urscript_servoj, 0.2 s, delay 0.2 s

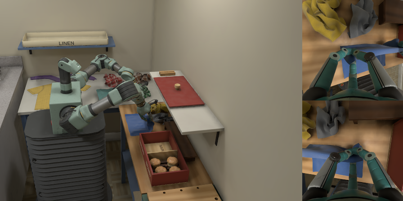R joints 127 14 -128 111 -107 51 24, 532 -20 101, 43 16 -89, -42 -83 -36, 0, tips 0 -5 148, 7 3 148, -7 6 149. L joints 107 54 -103 118 -114 66 -12, 531 188 102, 43 -33 -84, 38 -78 50, 0, tips 0 2 147, 5 -6 148, -9 -4 149. Torso joints 208. Base. Camera 127 -1621 1156, 22 85 -49, 97 -22 4
servoj([2.2239, 0.2457, -2.2417, 1.9369, -1.8596, 0.8843, 0.4132]) # right
rq_move(255) # right
set_thumb([0.000, -0.005, 0.148]) # right
set_index([0.007, 0.003, 0.148]) # right
set_middle([-0.007, 0.006, 0.149]) # right
servoj([1.8687, 0.9489, -1.7988, 2.0523, -1.9975, 1.1592, -0.2042]) # left
rq_move(255) # left
set_thumb([0.000, 0.002, 0.147]) # left
set_index([0.005, -0.006, 0.148]) # left
set_middle([-0.009, -0.004, 0.149]) # left
set_torso([0.208])
set_base([0.000, 0.000, 0.0000])

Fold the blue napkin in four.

servoj([2.2385, 0.2462, -2.2430, 2.0557, -1.9257, 0.8877, 0.5473]) # right
rq_move(194) # right
set_thumb([0.000, 0.020, 0.131]) # right
set_index([-0.024, -0.013, 0.123]) # right
set_middle([0.024, -0.014, 0.122]) # right
servoj([1.8621, 0.9949, -1.8024, 2.1693, -2.0329, 1.1834, -0.1337]) # left
rq_move(195) # left
set_thumb([0.000, -0.020, 0.132]) # left
set_index([-0.024, 0.014, 0.124]) # left
set_middle([0.023, 0.013, 0.124]) # left
set_base([0.000, 0.000, 0.0001])
